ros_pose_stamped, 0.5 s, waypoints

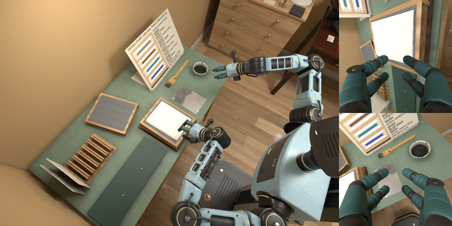R 498 -303 1052, 67 -5 -74, -38 -88 -28, 24, tips 18 -20 131, 19 20 131, -19 20 131, -19 -20 131. L 481 50 988, 67 -7 -74, -74 8 -67, 26, tips 19 21 131, 19 -21 131, -19 -21 131, -19 21 131. Base. Camera 379 397 1853, 22 -40 -89, -83 -55 4
right_pose: {position: {x: 0.4982, y: -0.3030, z: 1.0523}, orientation: {x: -0.903, y: 0.234, z: -0.354, w: 0.065}}
right_gripper: {position: 0.0238}
right_thumb: {thumb_x: 0.0182, thumb_y: -0.0198, thumb_z: 0.1312}
right_index: {index_x: 0.0186, index_y: 0.0202, index_z: 0.1311}
right_middle: {middle_x: -0.0186, middle_y: 0.0198, middle_z: 0.1310}
right_ring: {ring_x: -0.0186, ring_y: -0.0198, ring_z: 0.1306}
left_pose: {position: {x: 0.4812, y: 0.0497, z: 0.9876}, orientation: {x: -0.623, y: 0.694, z: -0.267, w: 0.240}}
left_gripper: {position: 0.0257}
left_thumb: {thumb_x: 0.0186, thumb_y: 0.0209, thumb_z: 0.1310}
left_index: {index_x: 0.0186, index_y: -0.0209, index_z: 0.1313}
left_middle: {middle_x: -0.0186, middle_y: -0.0209, middle_z: 0.1309}
left_ring: {ring_x: -0.0186, ring_y: 0.0211, ring_z: 0.1309}
base: {forward: 0.0000, left: 0.0000, turn_left: 0.000}

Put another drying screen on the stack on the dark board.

right_pose: {position: {x: 0.5039, y: -0.3019, z: 1.0497}, orientation: {x: -0.904, y: 0.234, z: -0.351, w: 0.063}}
right_gripper: {position: 0.0241}
right_thumb: {thumb_x: 0.0182, thumb_y: -0.0195, thumb_z: 0.1312}
right_index: {index_x: 0.0186, index_y: 0.0204, index_z: 0.1312}
right_middle: {middle_x: -0.0186, middle_y: 0.0194, middle_z: 0.1304}
right_ring: {ring_x: -0.0186, ring_y: -0.0194, ring_z: 0.1305}
left_pose: {position: {x: 0.4864, y: 0.0508, z: 0.9847}, orientation: {x: -0.624, y: 0.695, z: -0.266, w: 0.238}}
left_gripper: {position: 0.0261}
left_thumb: {thumb_x: 0.0187, thumb_y: 0.0215, thumb_z: 0.1311}
left_index: {index_x: 0.0186, index_y: -0.0213, index_z: 0.1311}
left_middle: {middle_x: -0.0186, middle_y: -0.0210, middle_z: 0.1307}
left_ring: {ring_x: -0.0186, ring_y: 0.0216, ring_z: 0.1308}
base: {forward: 0.0981, left: 0.0213, turn_left: 0.058}
